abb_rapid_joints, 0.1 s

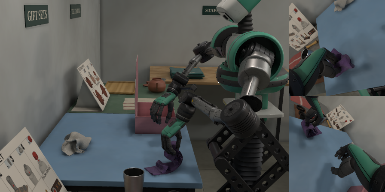R joints 57 74 -89 137 29 -35 40, 342 -107 117, 10 12 -99, 70 70 16, 37, tips 15 21 124, 21 73 125, 4 73 125, -12 74 122, -28 75 109. L joints 32 57 -68 136 22 -87 82, 305 138 71, -21 -3 -98, -96 -15 21, 7, tips 15 -35 124, 21 -57 125, 4 -56 126, -13 -51 122, -28 -53 109. Torso joints 315. Base. Camera 408 1597 644, 1 -97 -23, -100 -2 2
T_ROB_R: MoveAbsJ [56.8,73.9,-88.6,137.2,29.4,-34.6,40.4], vmax, fine, tool0;
T_ROB_R: g_MoveTo 36.9;
T_ROB_R: Set_thumb [15.1,21.0,124.2];
T_ROB_R: Set_index [21.1,73.1,125.3];
T_ROB_R: Set_middle [4.2,72.7,125.1];
T_ROB_R: Set_ring [-12.3,73.7,121.9];
T_ROB_R: Set_little [-28.0,75.4,109.1];
T_ROB_L: MoveAbsJ [32.4,56.7,-67.7,136.4,22.1,-87.3,82.4], vmax, fine, tool0;
T_ROB_L: g_MoveTo 6.7;
T_ROB_L: Set_thumb [14.9,-34.9,124.1];
T_ROB_L: Set_index [20.7,-57.0,125.2];
T_ROB_L: Set_middle [3.9,-56.3,126.3];
T_ROB_L: Set_ring [-12.6,-50.9,121.7];
T_ROB_L: Set_little [-28.1,-52.8,108.8];
Set_torso [314.6];
Set_base [0.0,0.0,0.0];

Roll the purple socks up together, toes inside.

T_ROB_R: MoveAbsJ [56.8,73.8,-88.7,137.1,29.3,-34.6,40.4], vmax, fine, tool0;
T_ROB_R: Set_thumb [15.1,20.3,124.6];
T_ROB_R: Set_index [21.1,72.5,125.3];
T_ROB_R: Set_middle [4.1,73.0,125.1];
T_ROB_R: Set_ring [-12.3,73.7,121.8];
T_ROB_R: Set_little [-27.9,75.5,109.1];
T_ROB_L: MoveAbsJ [38.0,53.1,-62.3,126.3,44.1,-90.3,77.7], vmax, fine, tool0;
T_ROB_L: g_MoveTo 0.2;
T_ROB_L: Set_thumb [16.1,-49.4,119.2];
T_ROB_L: Set_index [20.7,-50.2,123.0];
T_ROB_L: Set_middle [4.3,-50.5,123.9];
T_ROB_L: Set_ring [-12.6,-50.4,121.5];
T_ROB_L: Set_little [-27.8,-53.5,108.7];
Set_base [0.1,0.0,0.0];
